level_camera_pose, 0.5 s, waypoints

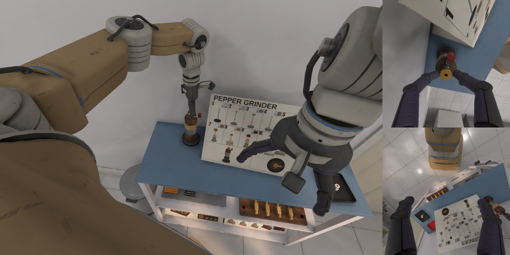R 155 311 140, 0 100 0, -75 0 66, 126, tips 0 -74 146, 0 74 147. L 0 526 540, 0 100 0, 12 0 -99, 26, tips 0 21 146, 0 -21 146. Base. Head 41 49. Camera 717, 0 76 65, 100 0 0
R539578285500600500425500566126t500500500i500500500 L500632385500600500512500401026t500500500i500500500 B500500500 E500500

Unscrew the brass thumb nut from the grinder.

L500630385500600500415500447031t500503500i500499500
